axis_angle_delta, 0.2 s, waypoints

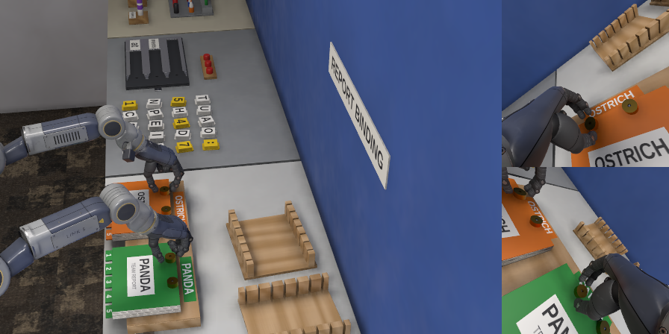R 508 -102 937, 0 -1 -100, 89 46 0, 30, tips 15 24 125, 24 69 126, 6 69 126, -10 40 66, -21 40 59. L 507 160 937, 1 -1 -100, -99 -13 -1, 30, tips 16 -24 124, 24 -69 125, 6 -69 126, -10 -40 66, -21 -39 59. Base. Camera 520 -1451 2135, 11 81 -58, 99 -14 0

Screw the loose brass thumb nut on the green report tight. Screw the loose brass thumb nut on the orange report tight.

right position: 0.1 -0.2 -0.1; rotation: 0.01 0.02 1.00 24.3; gripper: 3.0; thumb: 0.0 0.0 0.0; index: 0.0 0.0 0.0; middle: 0.0 0.0 0.0; ring: 0.0 0.0 0.0; little: 0.0 0.0 0.0
left position: -0.1 -0.3 -0.1; rotation: 0.01 0.03 1.00 24.0; thumb: 0.0 0.1 0.0; index: 0.0 -0.1 0.0; middle: 0.0 0.0 0.0; ring: 0.0 0.0 0.0; little: 0.0 0.0 0.0
base: 0.0 0.0 0.0
